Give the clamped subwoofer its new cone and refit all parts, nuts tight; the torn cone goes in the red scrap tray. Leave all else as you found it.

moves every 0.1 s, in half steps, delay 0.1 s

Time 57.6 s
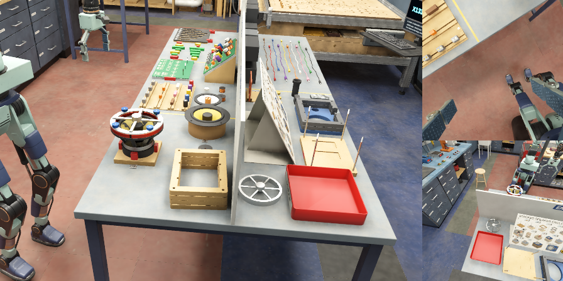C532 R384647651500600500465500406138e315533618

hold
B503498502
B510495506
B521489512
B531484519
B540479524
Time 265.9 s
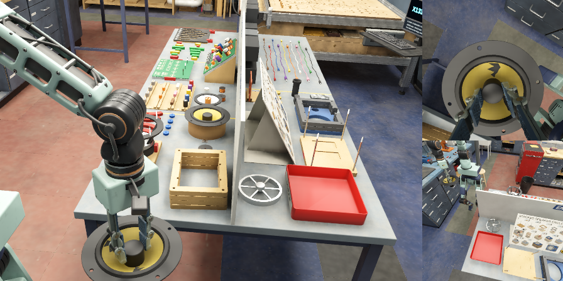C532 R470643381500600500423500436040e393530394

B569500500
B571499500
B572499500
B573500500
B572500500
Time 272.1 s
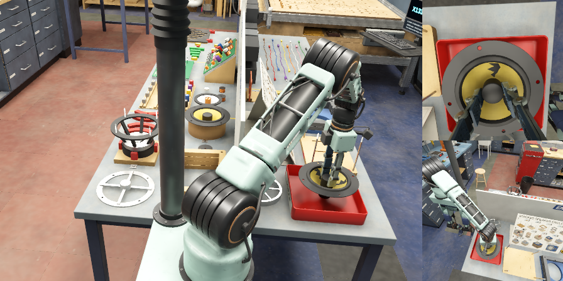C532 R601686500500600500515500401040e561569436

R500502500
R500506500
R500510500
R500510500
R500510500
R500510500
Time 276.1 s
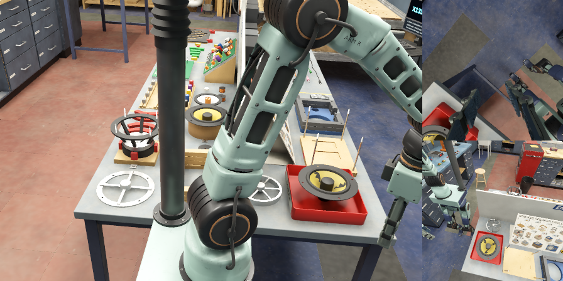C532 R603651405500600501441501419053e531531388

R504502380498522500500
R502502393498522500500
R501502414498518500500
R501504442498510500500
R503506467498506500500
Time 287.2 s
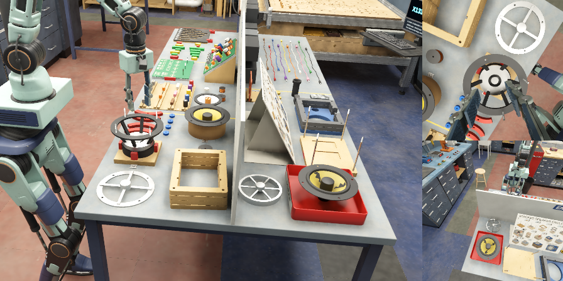C532 R444652553500600500422500437053e372530566

R511494510
R524488521
R543490539
R562494557
R578498573498498500500
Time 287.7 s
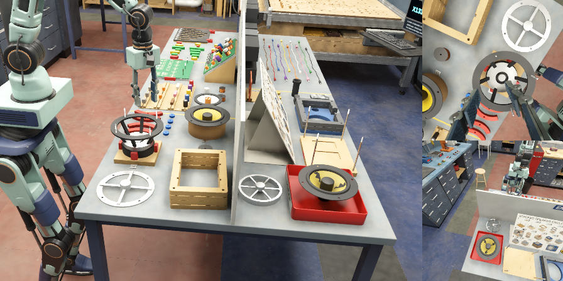C532 R450650559500600500422500437053e375531567

R588500581
R591500584
R591500582
R593498582501498498500
R593500582
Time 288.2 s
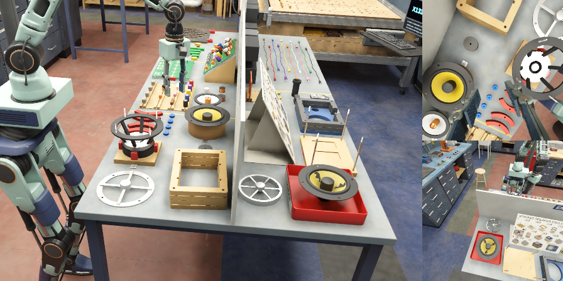C532 R475650581499600499423499436053e393540575

R591510582
R588524581
R580550573501498498500
R568572559
R548586542
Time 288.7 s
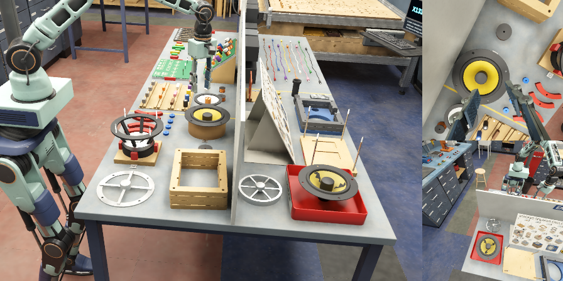C532 R498658602499600499424499435053e414558585

R526586522
R513568509
R504544501
R502520500
hold
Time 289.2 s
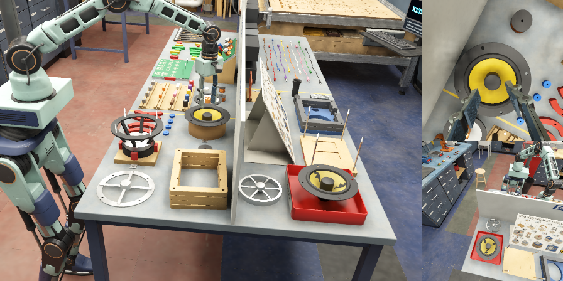C532 R503675607500600500424499435053e423572589

hold
R500500498
R500504498
R500516498
R501530498
R501544498
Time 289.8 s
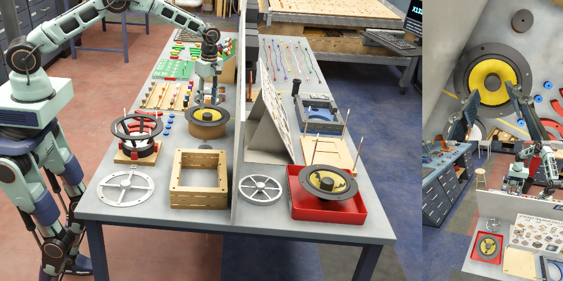C532 R503676607500600500424500435053e423573589

R502550500
R502544500
R502534500500498500500
R500518500
hold
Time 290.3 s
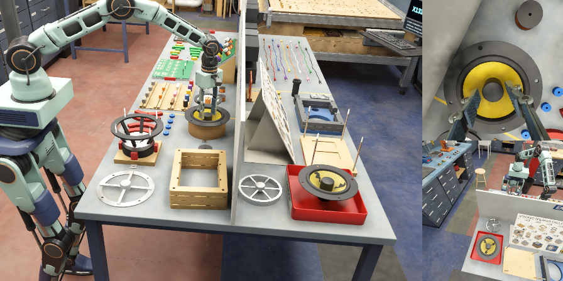C532 R504688607500600500424500435053e426578590

hold
hold
hold
R500500498500500500484
hold
hold
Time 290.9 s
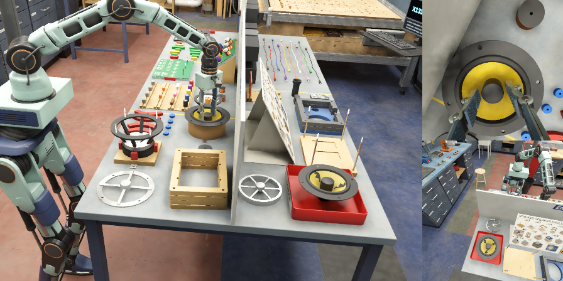C532 R503689606500600500425500434050e426578590

hold
hold
hold
R500492500500500500495
R500476500
R500456500
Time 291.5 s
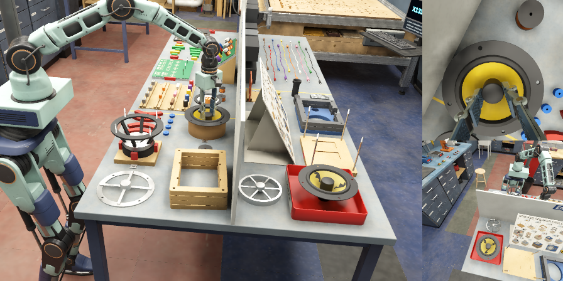C532 R503688606500600500425500434040e426578590

R500440500
R500432500
R500432500
R496428499
R490416494
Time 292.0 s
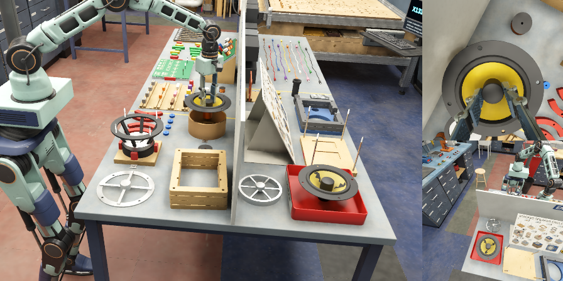C532 R504671606500600500425500434040e422571589

R472408480
R450408463
R427426446
R411452432
R403476425
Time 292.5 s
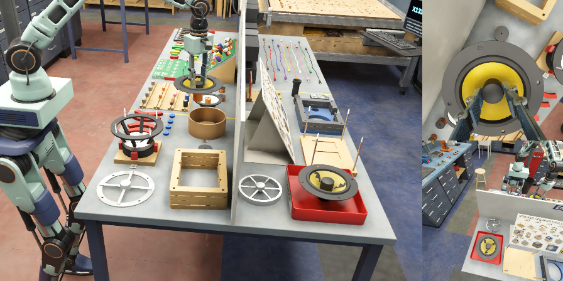C532 R493650599501600500425501434040e409553583

R398492423
R398500423
R398502423
R398500423499502502500
R398500423
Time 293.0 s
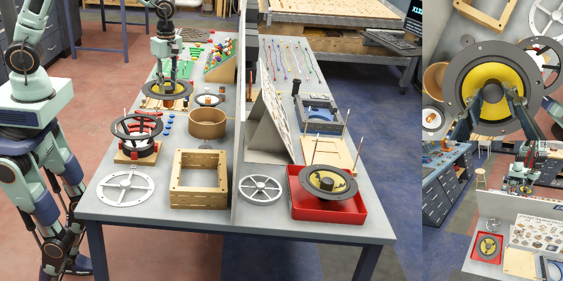C532 R463647576501600500425501434040e386536573

R403500427
R414500435
R436512450
R461530469
R482550484
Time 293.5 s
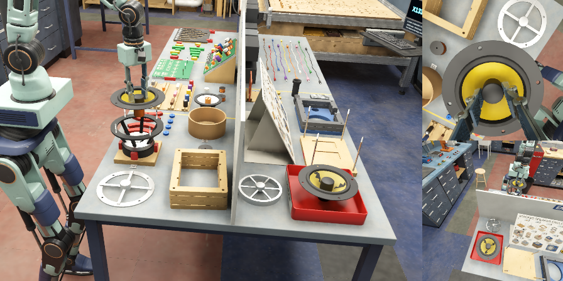C532 R442648560501600500424501435040e367529567

R495570495
R500570500
R502554500
R500532500
hold
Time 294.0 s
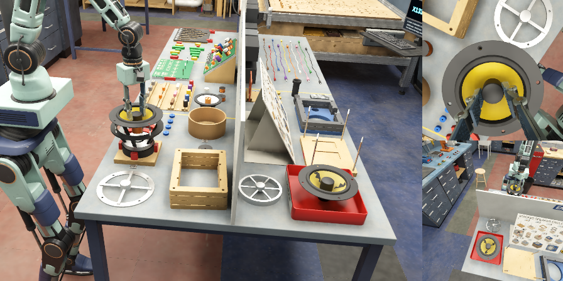C532 R439665558500600500424499435040e377532568

hold
hold
hold
hold
R502498500500498500500
R502500500
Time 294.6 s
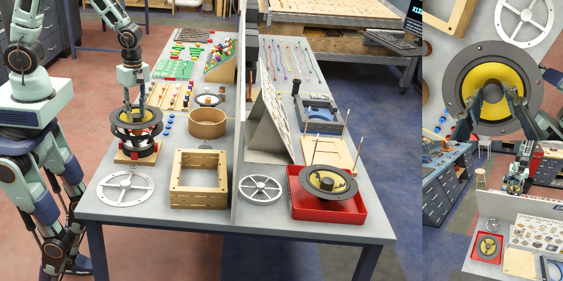C532 R439666558500600500424500435040e378532568

R502504500
R500508500
R500510500
R500510500
R500510500
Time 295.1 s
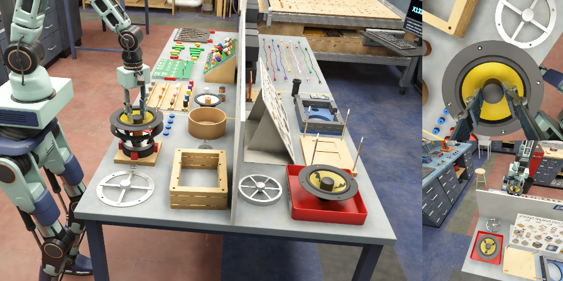C532 R440668558500600500425500434040e379533568

R500510500
R500508500
R500508500
R500510500
R500510500
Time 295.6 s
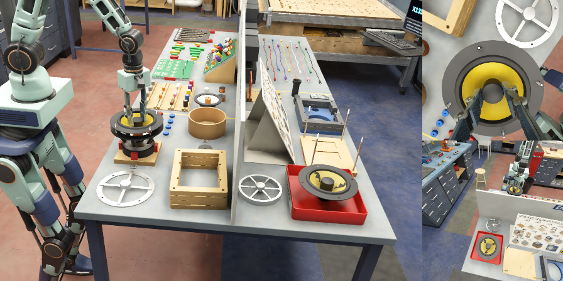C532 R440670558500600500425500434040e381534568

R500508500
R498508500
R498510500
R500510500
R500510500
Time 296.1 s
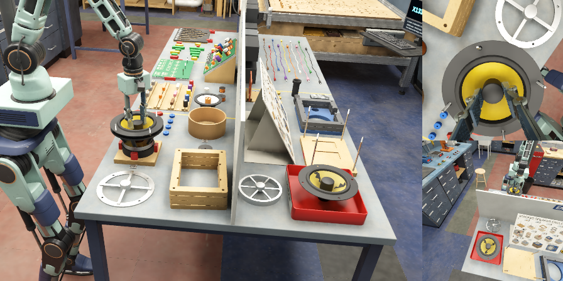C532 R439673558500600500425500434040e383534568

R500508500
R500508500
R500508500
hold
R500500500
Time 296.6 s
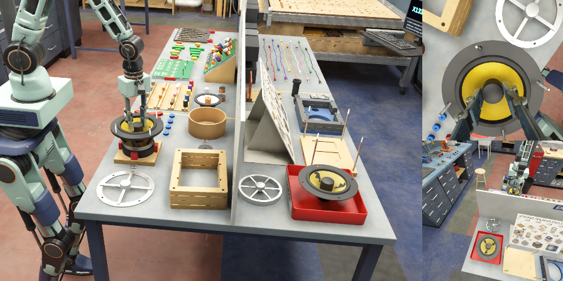C532 R439675558500600500425500434040e385535567

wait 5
R500500500500500500510
R500500500500500500509
hold
hold
R500494500
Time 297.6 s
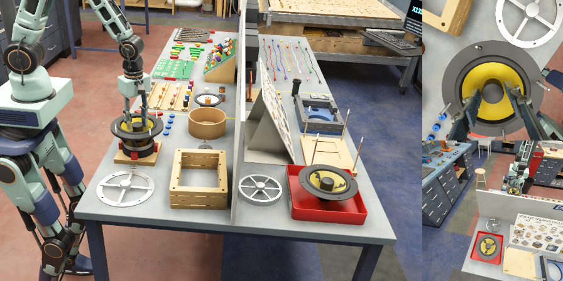C532 R439675558500600500425500434049e385535567

R500478500
R499460502500496500500
R498440509500490500500
R497436519500482500500
R494458543500478500500
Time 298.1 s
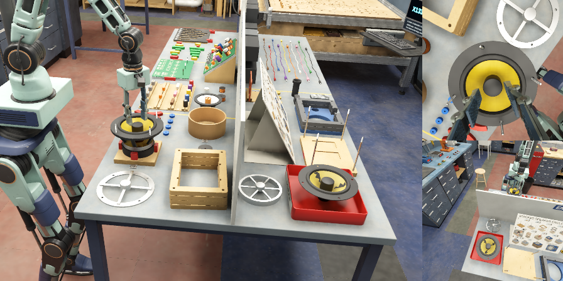C532 R439667559500600500427500432049e378532568

R493484570500478500500
R490498599500472502500
R488500614500466500500
R487500613500468500500
R489506596500472500500
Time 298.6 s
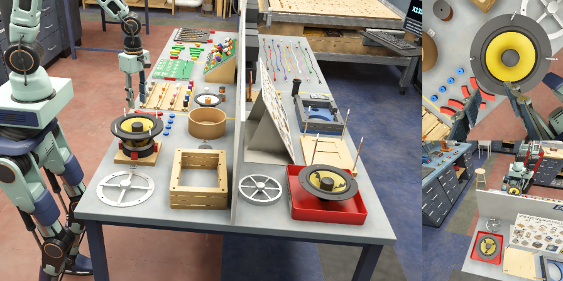C532 R437661580500600500447500415049e372531572

R493522570500476502500
R497548546502476501500
R499584527502472500500
R500608516502468500500
R500612510500468500500
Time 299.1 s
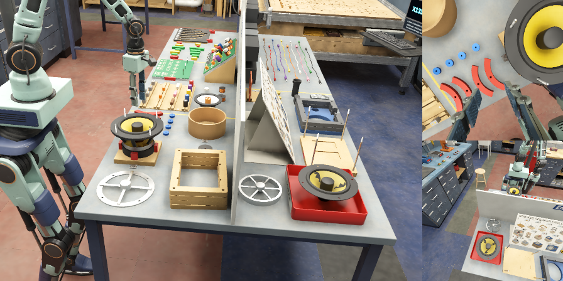C532 R435672597500600499470499405049e381534578

R501598504500472500500
R498572500501480498500
R500542498501488498500
R500518498
R502504500500498500500
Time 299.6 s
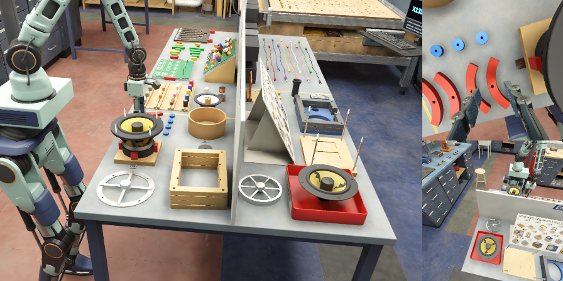C532 R435695599500600500492500400049e399545583

R500500500
hold
hold
R500512500500500500485
R498524500
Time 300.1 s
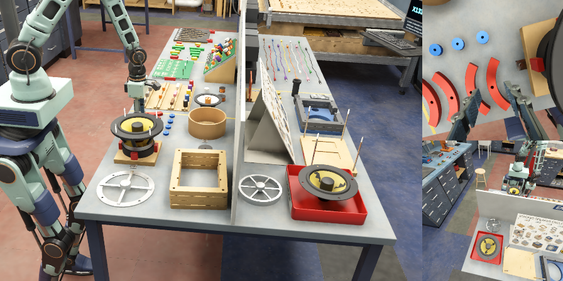C532 R435696599500600500493500400049e400545583

R500530502
R500528500
R500516500
R500504500
hold
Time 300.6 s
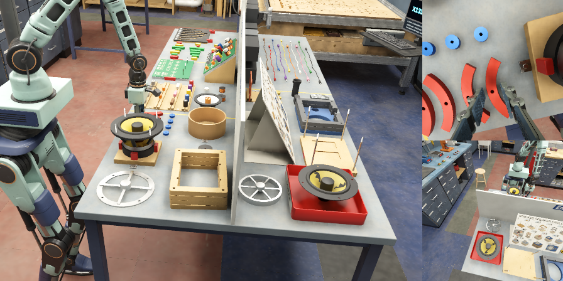C532 R435702599499600500493500400034e404549585

hold
R500500500500500500481
hold
hold
hold
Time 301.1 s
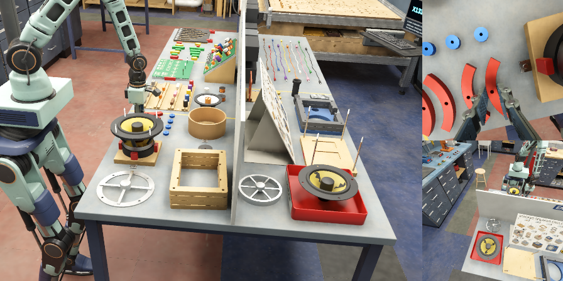C532 R435702599500600500493500400022e404549585

hold
R500500500500500500491
R500492500
R500478500
R500456500500494500500
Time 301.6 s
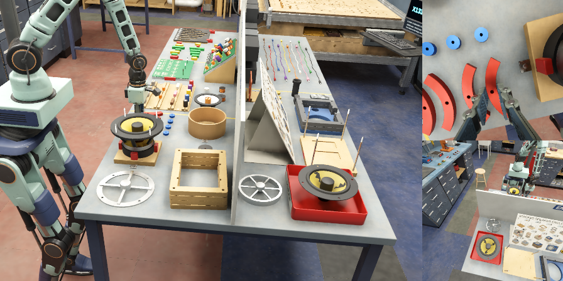C532 R435700599500600500493500400021e404549585

R498434499500484500500
R498412499500472500500
R497394497500462500500
R497386495500458500500
R496390493498460500500
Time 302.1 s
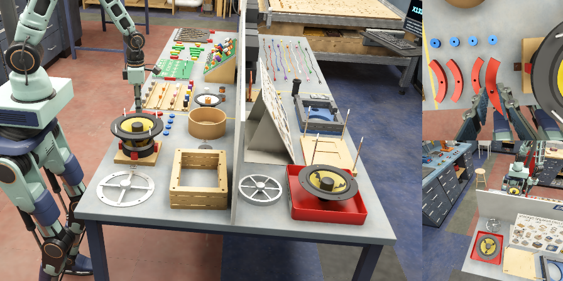C532 R435678598501600500517500401021e389538577

R495408489499464502500
R494434483500472502500
R488462468500476502500
R481484447498474500500
R474498430500472500500
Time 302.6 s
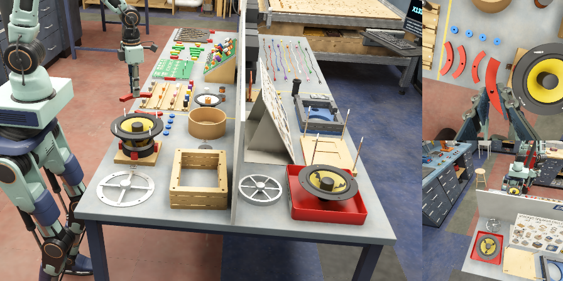C532 R432659592500600500545500411021e370530571

R470504421500470500500
R474504428498472500500
R482506451498480500500
R489506472498488500500
hold
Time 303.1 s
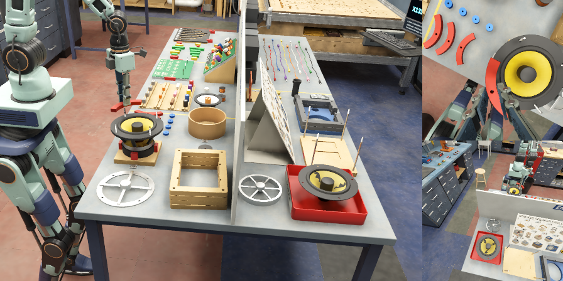C532 R426660575500600500564500423021e362528568

hold
hold
hold
hold
R504500499
R505500497
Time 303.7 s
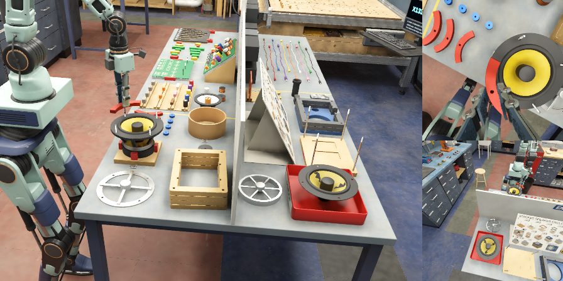C532 R425660575500600500565500424021e362528568

hold
R502502500
R500506500
R500510500
R500512500
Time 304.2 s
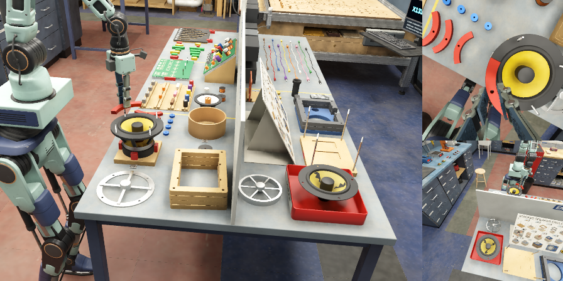C532 R426661574500600500565500424021e363528567

R500510500
R500510500
R500510500
R500510500
R500510500
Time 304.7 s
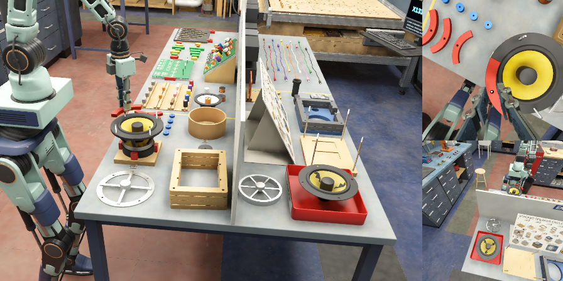C532 R426664574500600500565500424021e366529567

R500510500
R500510500
R500510500
R500510500
R500510500
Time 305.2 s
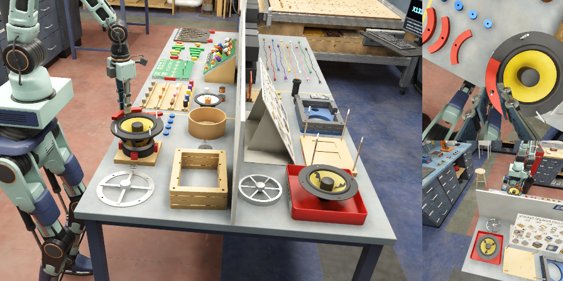C532 R426667574500600500565500424021e369530567

R500510500
R500510500
R500510500
hold
R500500500
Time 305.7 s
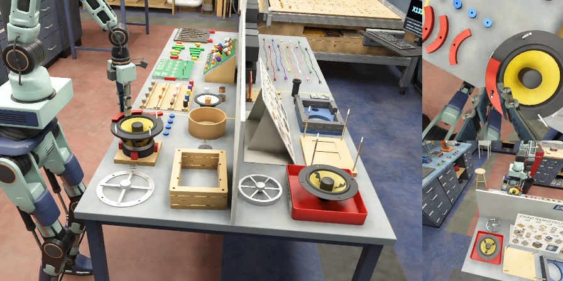C532 R426670574500600500565500424021e372530567

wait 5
R500500500500500500513
hold
hold
hold
R500498500
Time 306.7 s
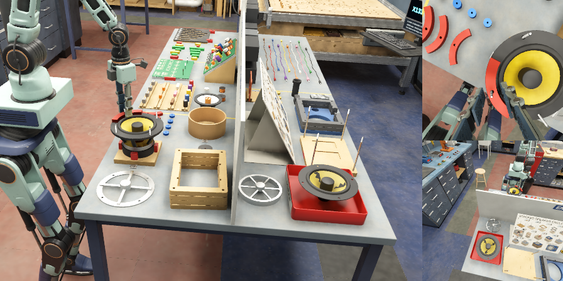C532 R426670574500600500565500424034e371530567

R500484500
R500470500
R500462506500504500500
R504464517500508500500
R514474546500516500500
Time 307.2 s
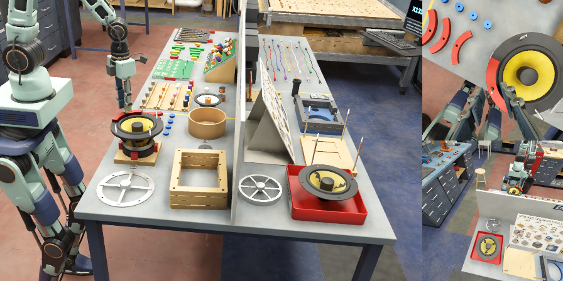C532 R426664575500600500564500423034e366529567

R520486573500526500500
R526498595500534500500
R529506606502538500500
R527530598502540501500
R525558582502540501500
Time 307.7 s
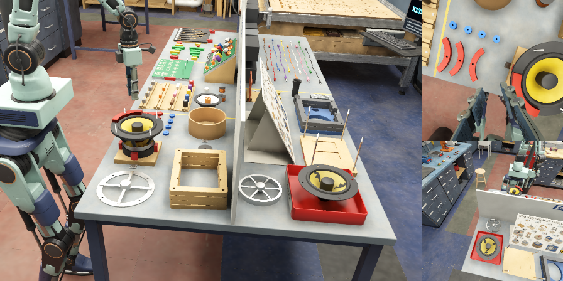C532 R432661595500600499543499409034e372530572

R519588561502542500500
R515606542501542498500
R508606523501538498500
R505594511502534500500
R501568504502526500500
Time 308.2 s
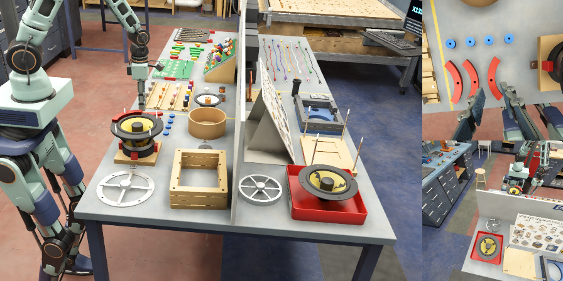C532 R436684611500600499507499400034e394541584

R500542500501516498500
R500520498
hold
R500502498500500500500
R500500498
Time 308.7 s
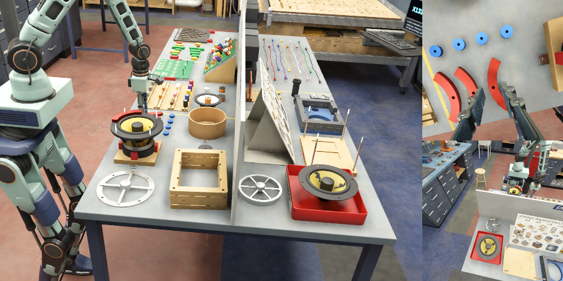C532 R437695611500600500493500400034e400547589

hold
hold
R498512500
R498526500
R498532500
